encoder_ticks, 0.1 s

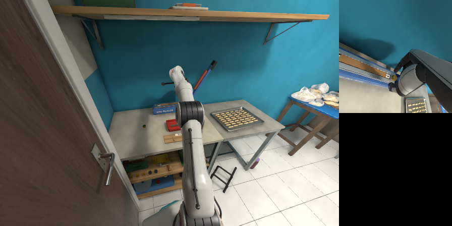R joints 20 43 48 -37 63 -7, 803 -327 936, -11 -22 -97, 88 -47 1, 26, tips 21 34 176, 22 100 178, 9 62 106, -14 57 94, -31 56 84. Torso joints 341. Camera 22 120 1423, 74 -32 -59, -40 -92 0
2270,2535,2599,1625,2766,1972,26,21,34,176,22,100,178,9,62,106,-14,57,94,-31,56,84,341

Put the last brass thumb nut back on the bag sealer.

2244,2460,2731,1660,2701,2005,26,21,34,176,21,100,178,9,62,105,-14,57,94,-30,56,84,341
